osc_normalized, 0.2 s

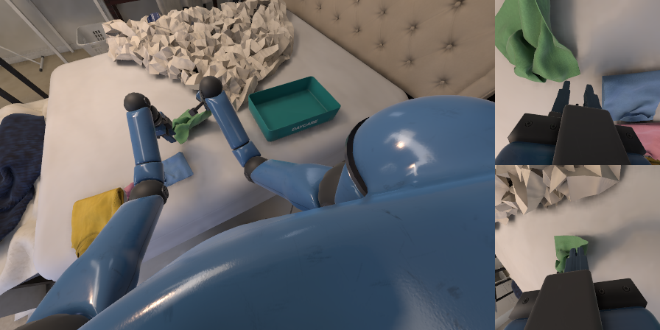R 708 -139 144, 57 1 -82, -69 -53 -49, 2. L 678 67 74, 9 -16 -98, -96 24 -12, 29. Base. Camera 88 -29 691, 42 -22 -88, -45 -89 0

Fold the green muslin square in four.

[0.000, 0.000, 0.000, 0.000, 0.000, 0.000, 1.00, 0.017, -0.077, -0.077, 0.065, -0.001, -0.167, 0.38, 0.000, 0.000, 0.000]
